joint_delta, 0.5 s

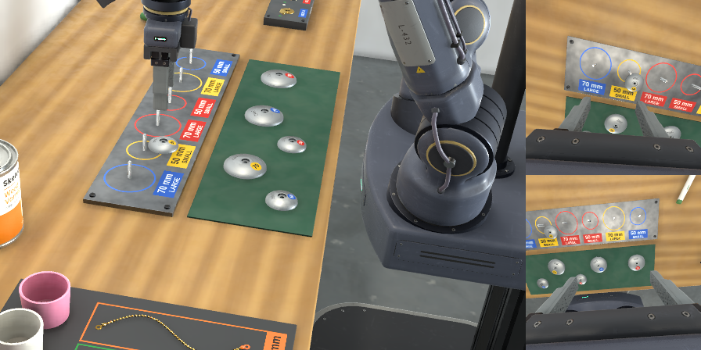R joints -25 20 5 76 -19 94 31, 433 -106 277, 0 0 -100, 0 -100 0, 110. L joints -12 28 2 85 -22 73 28, 498 169 136, 0 0 -100, 12 -99 0, 68. Torso joints 413. Camera 230 1279 727, 8 -84 -54, -99 -15 9

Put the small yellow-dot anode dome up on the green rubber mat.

R500499500502500499501500 L475606486535489368594500
